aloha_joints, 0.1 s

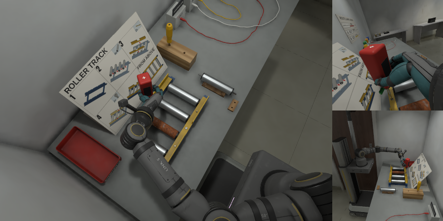R joints -54 95 -95 72 40 61 139, 628 -48 193, 71 -43 -56, -53 -85 -2, 37, tips 18 12 106, 20 61 106, 4 61 106. Torso joints 559. Base. Camera 402 176 813, 19 -30 -94, -84 -54 0
[-0.938, 1.665, -1.650, 1.260, 0.694, 1.071, 2.419, 0.46, 0.018, 0.012, 0.106, 0.020, 0.061, 0.106, 0.004, 0.061, 0.106, 0.559, 0.000, 0.000, 0.000]

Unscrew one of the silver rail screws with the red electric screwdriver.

[-0.932, 1.668, -1.642, 1.250, 0.700, 1.072, 2.422, 0.27, 0.015, 0.030, 0.104, 0.018, 0.050, 0.104, 0.004, 0.054, 0.104, 0.558, 0.000, 0.000, 0.000]
